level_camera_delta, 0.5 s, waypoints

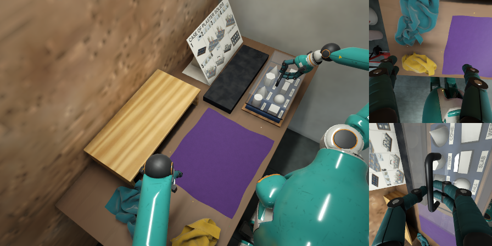R 454 936 834, -48 83 30, 70 56 -43, 8, tips 0 -13 145, 12 12 147, -12 11 147. L -85 824 223, 0 100 0, 54 0 84, 126, tips 0 75 145, 12 -74 147, -12 -74 147. Base. Camera 1121, -3 86 51, 100 4 0

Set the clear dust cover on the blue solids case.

R500515500500500500492t500522489i500479490m500478489 L500500499 B500500500
